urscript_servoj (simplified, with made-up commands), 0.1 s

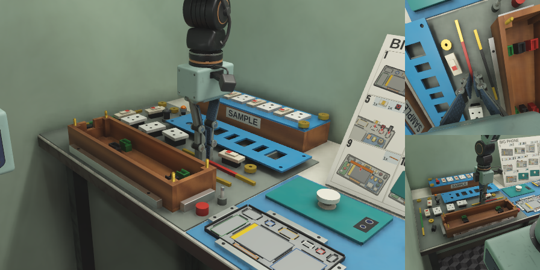R joints 17 46 16 109 -25 29 -73, 493 -30 824, 0 -1 -100, -100 -1 0, 6. Torso joints 392. Base. Camera -69 -619 1200, 64 67 -38, 73 -68 2
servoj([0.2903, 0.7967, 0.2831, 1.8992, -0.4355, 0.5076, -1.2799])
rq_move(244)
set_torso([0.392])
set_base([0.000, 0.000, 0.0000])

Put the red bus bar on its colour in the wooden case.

servoj([0.3086, 0.7383, 0.3117, 1.9175, -0.4143, 0.5537, -1.2922])
rq_move(255)
